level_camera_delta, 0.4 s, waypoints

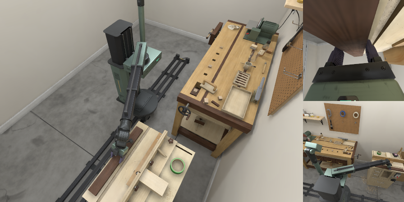R -232 1091 333, -29 84 -46, 85 0 -53, 60. Base. Camera 1116, -1 81 59, 100 1 0

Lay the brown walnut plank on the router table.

R500499500501499500518 B500500500
